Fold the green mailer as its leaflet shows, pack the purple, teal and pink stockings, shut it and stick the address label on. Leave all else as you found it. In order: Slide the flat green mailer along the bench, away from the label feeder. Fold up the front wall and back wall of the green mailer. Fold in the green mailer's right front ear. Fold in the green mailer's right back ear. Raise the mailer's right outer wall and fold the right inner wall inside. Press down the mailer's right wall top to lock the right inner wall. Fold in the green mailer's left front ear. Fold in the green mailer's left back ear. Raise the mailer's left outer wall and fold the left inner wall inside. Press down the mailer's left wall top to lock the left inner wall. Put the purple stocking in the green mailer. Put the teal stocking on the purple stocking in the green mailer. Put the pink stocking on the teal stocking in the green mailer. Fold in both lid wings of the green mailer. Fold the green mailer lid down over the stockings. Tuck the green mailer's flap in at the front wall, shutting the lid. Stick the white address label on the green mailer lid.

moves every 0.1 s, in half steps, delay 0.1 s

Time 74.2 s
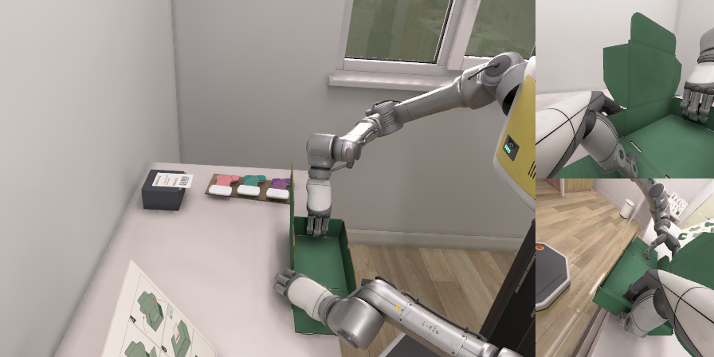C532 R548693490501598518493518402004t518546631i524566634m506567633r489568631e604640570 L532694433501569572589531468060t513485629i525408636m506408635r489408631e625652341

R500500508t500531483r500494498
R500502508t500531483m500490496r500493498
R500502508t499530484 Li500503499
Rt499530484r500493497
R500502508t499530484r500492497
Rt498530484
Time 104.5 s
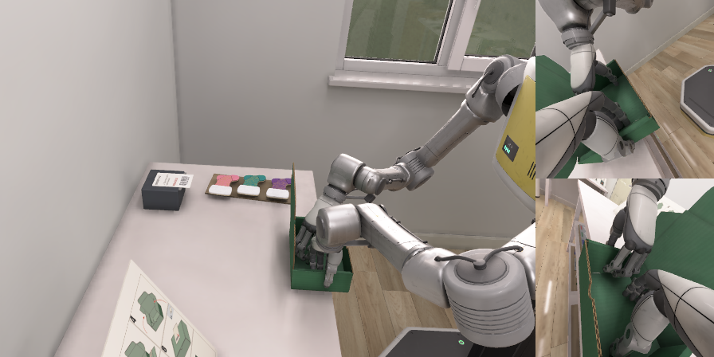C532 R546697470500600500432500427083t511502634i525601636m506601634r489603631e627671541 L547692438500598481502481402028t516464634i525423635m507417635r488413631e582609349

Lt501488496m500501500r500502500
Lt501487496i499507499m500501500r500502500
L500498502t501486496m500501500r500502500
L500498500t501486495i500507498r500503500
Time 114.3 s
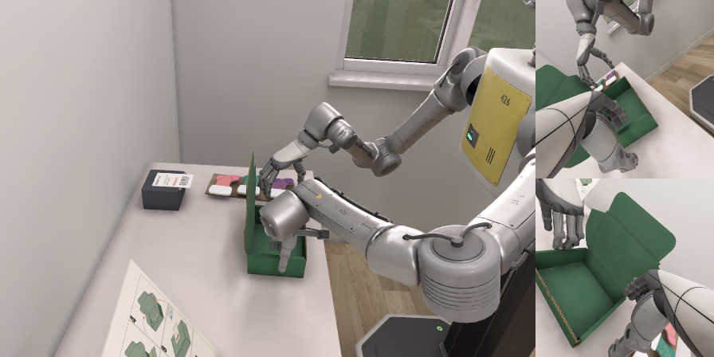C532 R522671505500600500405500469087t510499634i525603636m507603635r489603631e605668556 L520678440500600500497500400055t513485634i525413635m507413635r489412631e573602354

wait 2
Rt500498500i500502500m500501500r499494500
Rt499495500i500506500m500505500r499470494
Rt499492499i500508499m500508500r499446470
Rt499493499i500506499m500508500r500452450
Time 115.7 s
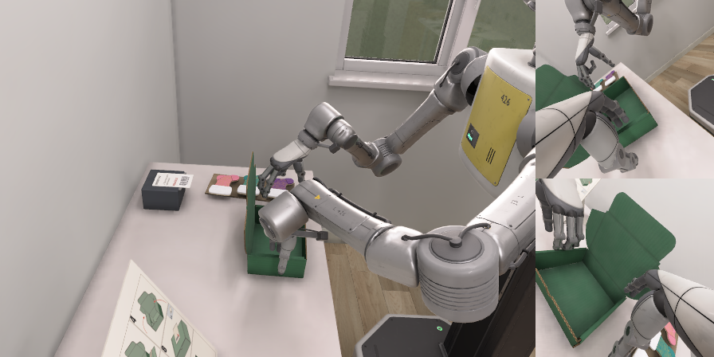C532 R522671505500600500405500469104t509490633i525612635m507612635r489543572e605668556 L519680440500600500495500400055t513485634i525413635m507413635r489412631e572603355

L500532500e494514512
L502536498
L502540496m499498503
L502536494m499498504
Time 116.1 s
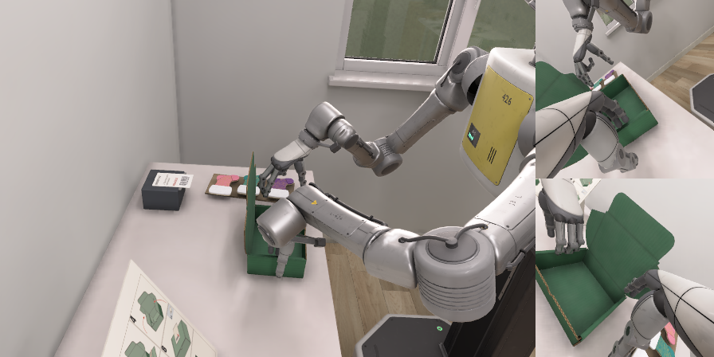C532 R523671505500600500405500469104t509490633i525612635m507612635r489543572e605668556 L519683441499600502494502400053t513485634i525413635m507417630r489412631e572605356

L502512492494500498500m499497505
L502468490m499496506
L502446494m499495506
L504456500m500497503
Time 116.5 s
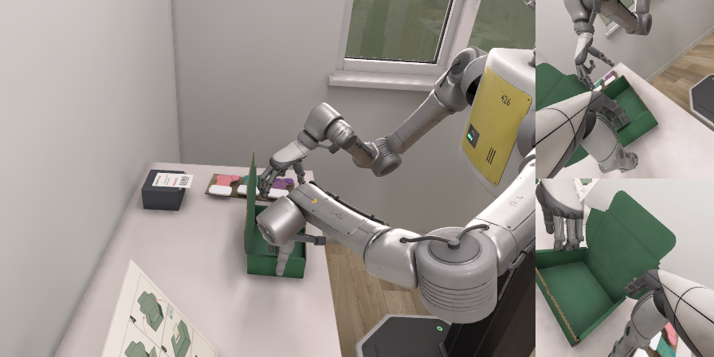C532 R521672505500600500405500469104t509490633i525612635m507612635r489543572e605668556 L519679440500600501494501400055t513485634i525413635m506414635r489412631e573604355

L506480502m501500500
hold
Lm500501498
R502500506500504500500t501505501i500494501m500497500
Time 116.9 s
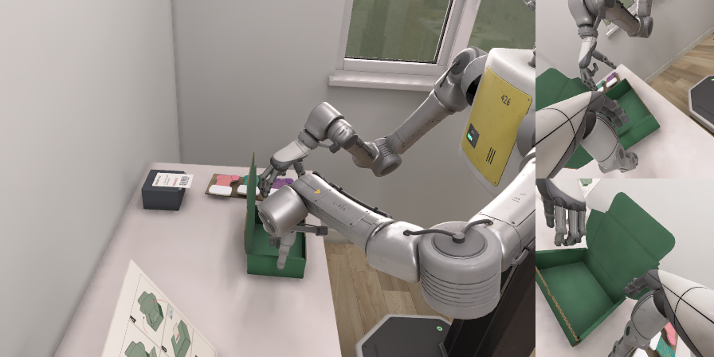C532 R522671505500600500405500469104t509490633i525612635m507612635r489543572e605668556 L519675440500600500494500400055t513485634i525413635m507413636r489412631e572601354

R504502518500514500500t501508501i500491501m500493500
R506504528500522502500t502510500i500489500m500491500
R508504532500524502500t502510500i500490500m500490500
R508504532500524502500t502509500i501490500m500490500
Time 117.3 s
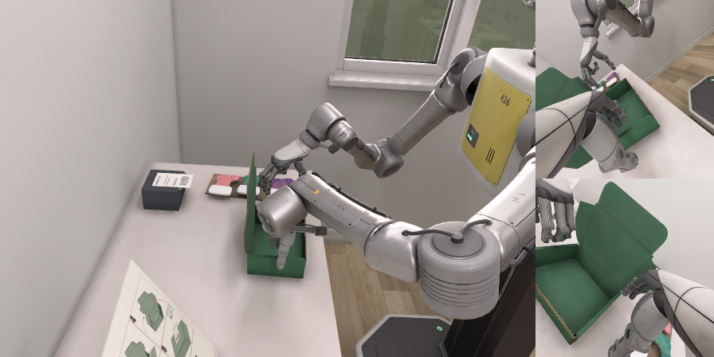C532 R523672510499600500402499482083t511502634i525599635m507602635r489543572e609670556 L519675440500600500494500400055t513485634i525413635m506413635r489412631e572601354

R506504532500524502500t502510500i501495500m500489500
R506506532500524500500t501504500i500495500m500495500
R504506534500524500500t501504500i500496500m500495500
R504508542500524502500t500503500i500498500m500498500r500500499
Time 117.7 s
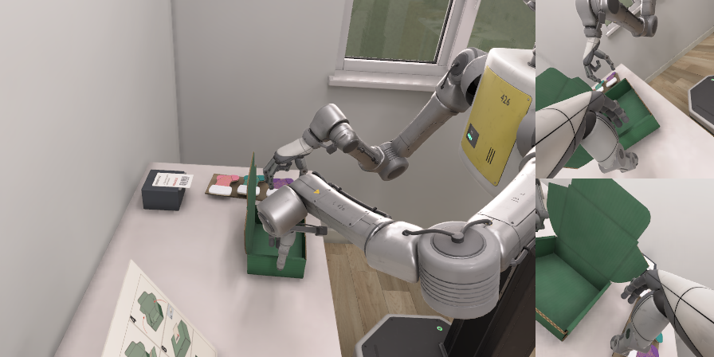C532 R524673517498600500400498500066t512510634i526591635m507593635r489543572e612672555 L519675440500600500494500400055t513485634i525413635m506413635r489412631e572601354

R505512552502522502500t501515499i499493500m500492499r500500497
R501516560502520502500t500501500i500499500m500498500r500501500
R497520564500514500500r500500501
R495520566500508500500
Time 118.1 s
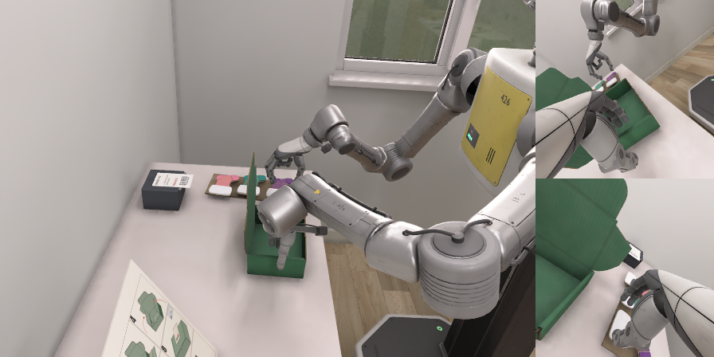C532 R523676527497600500401497513056t513516634i525588636m507588635r489544571e616673557 L519675440500600500494500400055t513485634i525413635m506413635r489412631e572601354

R495522566
R495524564
R493522566
R495516552
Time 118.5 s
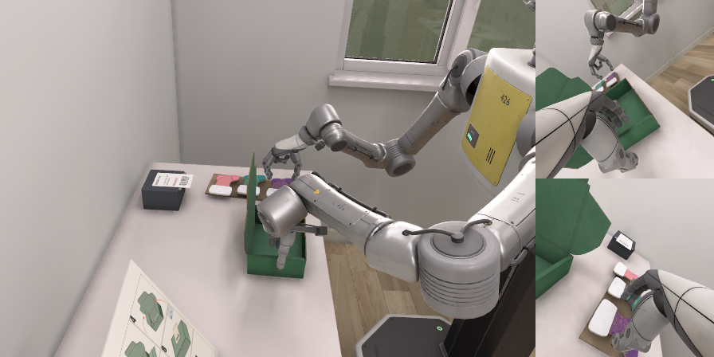C532 R522682541498600500401498515061t512512634i526590635m507589635r489543571e620672564 L519675440500600500494500400055t513485634i525413635m506413635r489412631e572601354

R498508526
hold
R502498500
hold
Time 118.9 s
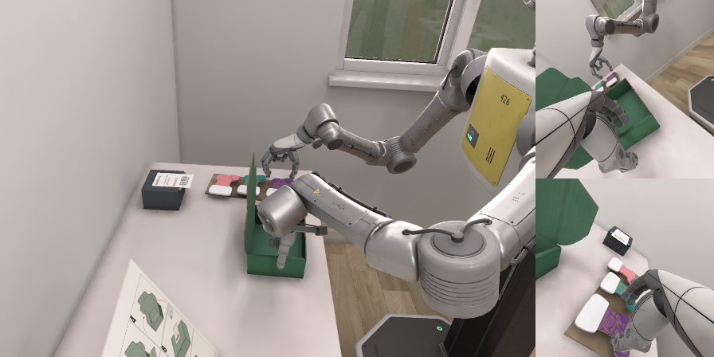C532 R521683546498600500401498515061t512512634i526590635m507589635r489543571e622672567 L519675440500600500494500400055t513485634i525413635m506413635r489412631e572601354

R502512500
R502538500
R502552500
R504548500
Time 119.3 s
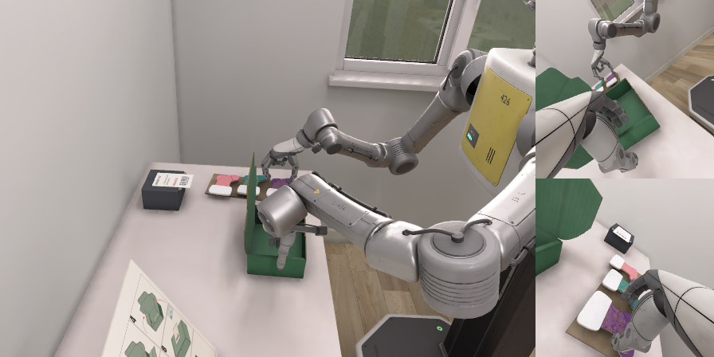C532 R521689546498600500401498515061t512512634i526590635m507589635r489543571e624672567 L519675440500600500494500400055t513485634i525413635m506413635r489412631e572601354

R502532500
R502514500
hold
hold
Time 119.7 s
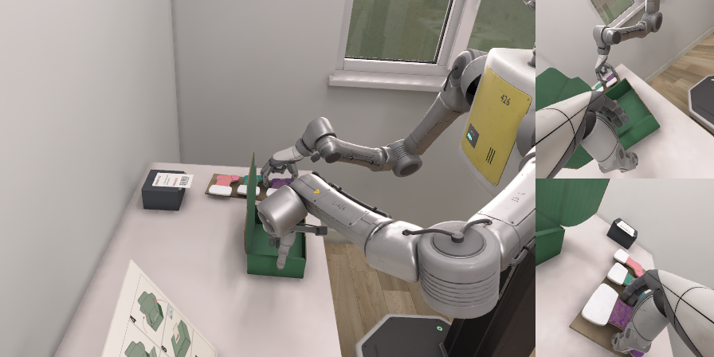C532 R521695546498600500401498515061t512512634i526590635m507589635r489543571e627674566 L519675440500600500494500400055t513485634i525413635m506413635r489412631e572601354

Rt501503500i500497500m500497500
Rt501507500i500493500m500493500
Rt502510500i500490500m500490500
Rt502511500i500490500m500490500
Rt500502500i500497500m500497500
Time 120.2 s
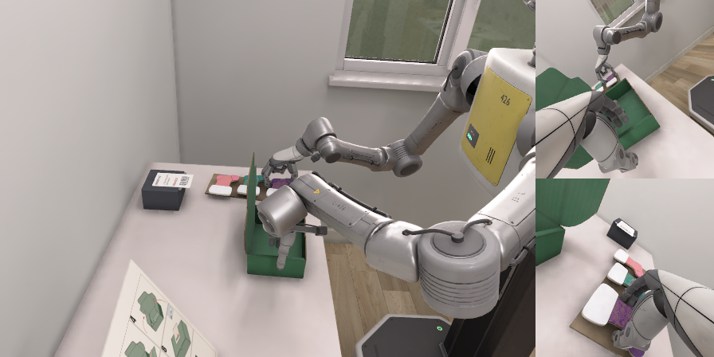C532 R521695546498600500401498515048t513518634i526583636m507583635r489543571e627674566 L519675440500600500494500400055t513485634i525413635m506413635r489412631e572601354

Rt500505499m500499499r500500499
Rt501511498i499497499m500497498r500500497
Rt501515498i499494499m500494498
R502484500t501513498r500500497
R502458500t501514498i499492499m500492499r500500497
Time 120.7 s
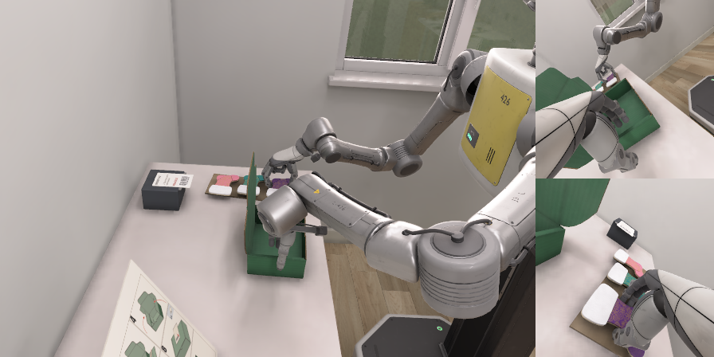C532 R521694546498600500401498515046t514520634i526582636m507582635r489543569e627674566 L519675440500600500494500400055t513485634i525413635m506413635r489412631e572601354

R502448500t501514498r500500497e476488514
R502468500500498500500t501514498m500492498r500500497e482490512
Rt501515498r500501497
Rt501515498r500501497
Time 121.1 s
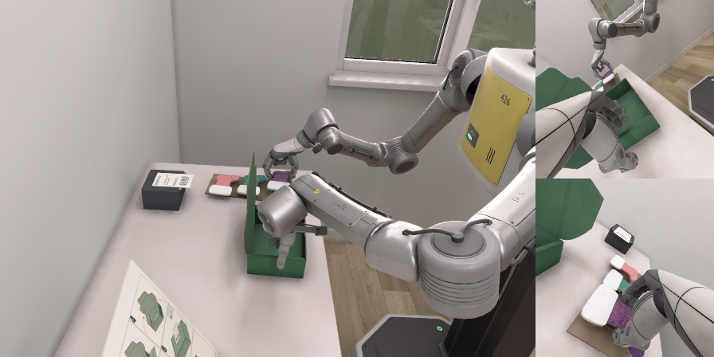C532 R521687546498600500401497515045t513519634i525581636m507581635r489543565e624672568 L519675440500600500494500400055t513485634i525413635m506413635r489412631e572601354

Rt501515497r500501497
R506486486t501515497 L502494500502506502500t500497500i500503500m500503500r500503500
R513464454t501515497r500501498 L504488498504520506500t501494500i500507500m500506500r500507500
R519448424t501515497 L504482496504532510500t502491500i500509500m500509500r500509500
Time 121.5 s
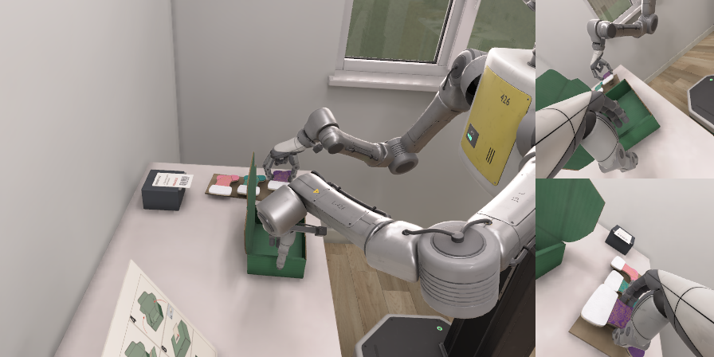C532 R522685544497600500401497515045t513519634i525581636m507581635r489545561e624672567 L519675440499600501491501400052t513483634i525415635m506415635r489414631e572601354

R521448410t501515498r500502499 L504480496504536512500t502489500i500510500m500510500r500510500
R515458406t501515498 L504480496506536512500t502490500i500511500m500511500r500511500
R505472402t501515498 L504480496506536510500t500497500i500502500m500501500r500505500e490496510
R495482400t501515498e455496443 L502480496504536510500t501484496i499509498m500504499r500504500
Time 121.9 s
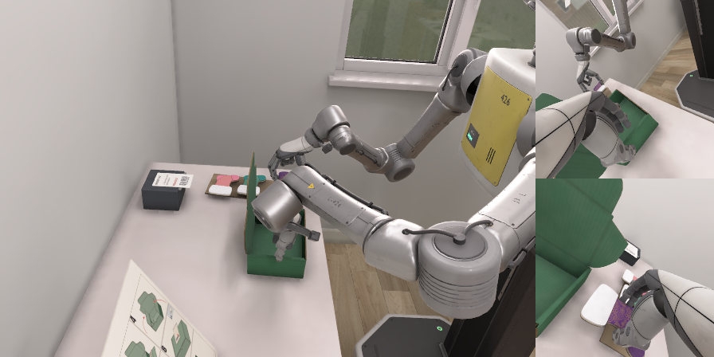C532 R525676525497600501401497515045t513519634i525581636m507581635r489547560e618673557 L519671439491599506465503406027t515471634i525428635m506427635r489427632e572601354

R491492398t501515497e450486465 L500480496504536512500t500501500i500502500m500502500
R489498398t501515497e444478479 L500480496506534512500t499502500i500500501m500501500
R489498400t501515497e440476479 L498482494508534512500t500490497i499506498m500503499
R489498400t501515498i500493499e436470481 L494482492510532514500t500502501i500501500m500500501
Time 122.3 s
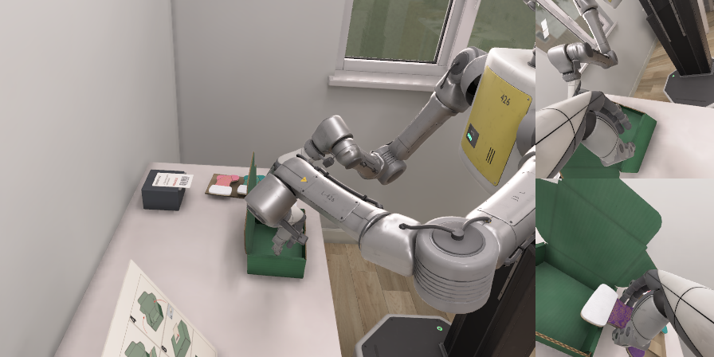C532 R523675503497600501401497515045t513519634i525581636m507581635r489547560e608671548 L519667438485598514441502419023t515469633i525430635m506428635r489429632e571600355

R489498398t501515498e430462483 L490482490512530516500t499500500i500502500m500500501
R489506404t501515498e438464477 L484480488516528518500t500491498i500505499m500504499
R489520414t501515498e450468479 L478484486520526518500t500501500i500499500m500501499
R493538434t501515498e460472492 L474486482522522518500t499505502i501496501m500501500
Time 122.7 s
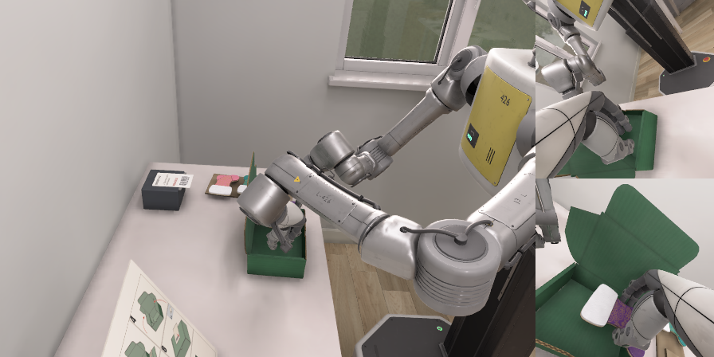C532 R520676481497600501401497515045t513519634i526581636m507581635r489547560e594664543 L515663436478593529424502435010t517460632i524436634m506431634r489429632e571601355

R496554468t501515497e482486508 L470486482524520520500m500499501
R500564492t501515497e506504510 L468488484526516520500
R502560502t501515497e516512508 L466488484528516520500t500501500i500499500
R502554502t501515498 L464488482528516520500
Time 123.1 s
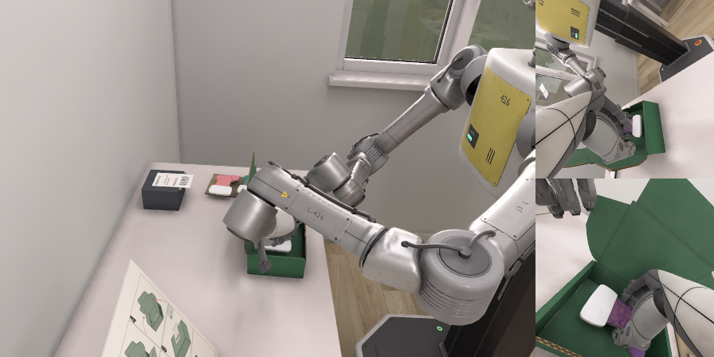C532 R519689474498600501401497515045t513519634i526581636m507581635r489547560e591662543 L507660433470580552415502448021t515468635i525431635m506431635r489429632e573606355

R502544502t501515498 L464490480528514520500
R502530502t500508499i499496499m500496499 L470492484522510518500
R502514502t500501500i500499500m500499500 L486496494512506510500
Rt500499500i500501500m500501500
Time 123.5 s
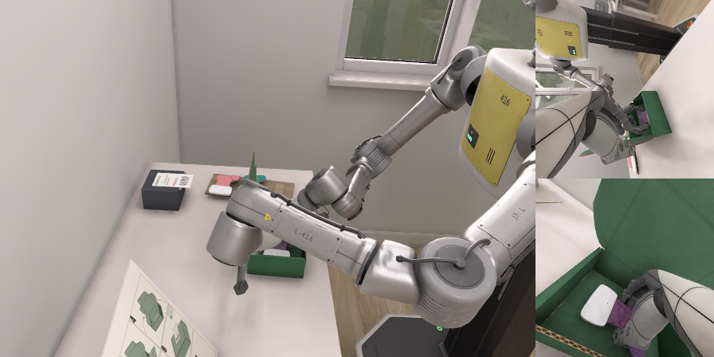C532 R518696474498600501401498515046t513519634i526581635m507581635r489547560e593664543 L500658430467567567411500455022t515468634i525430635m506431635r489429632e573610357

hold
Rt500499500i500501500m500501500
Rt500499500i500501500m500501500
Rt500498500i500502500m500502500
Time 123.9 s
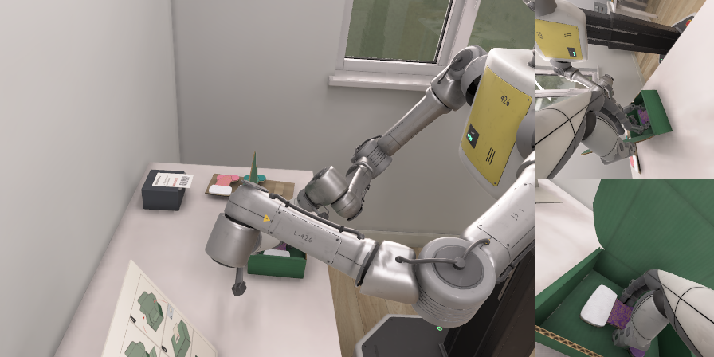C532 R518696474498600500401498515049t513518634i526583636m507583635r489547560e593664543 L500658430467567567411500455022t515468634i525430635m506431635r489429632e573610357

Rt500497500
R502482502
R502444502
R502412502t500501500i500501500r500498504e470478496
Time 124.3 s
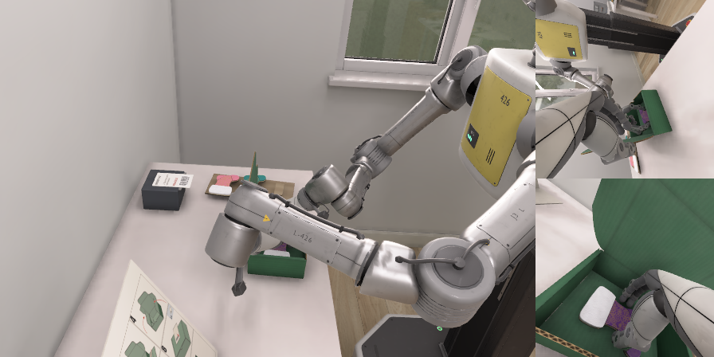C532 R518694474498600500401498515053t513515634i526584636m507585636r489547560e593664543 L500658430467567567411500455022t515468634i525430635m506431635r489429632e573610357

R502400502r500499505e464472492
R504418522t500498500i500504500m500503500r500499506e474478508
R509454566r500499506
R513486604i499502500r500499505
